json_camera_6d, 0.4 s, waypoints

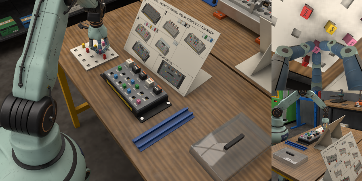R -177 -201 1270, 0 65 76, 80 -46 39, 12, tips 0 -13 147, 12 7 146, -12 7 146. Base. Camera 861, 0 -66 -76
{"arm": {"position": [-0.177, -0.201, 1.270], "rotation": [-0.604, -0.605, 0.518, 0.797, -0.459, 0.394], "gripper": 0.012, "thumb": [0.000, -0.013, 0.147], "index": [0.012, 0.007, 0.146], "middle": [-0.012, 0.007, 0.146]}, "base": [0.000, 0.000, 0.000]}

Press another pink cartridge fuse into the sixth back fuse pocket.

{"arm": {"position": [-0.175, -0.211, 1.255], "rotation": [-0.604, -0.605, 0.518, 0.797, -0.459, 0.394], "gripper": 0.000, "thumb": [0.000, -0.006, 0.143], "index": [0.004, 0.002, 0.141], "middle": [-0.003, 0.002, 0.141]}, "base": [0.000, 0.000, 0.000]}
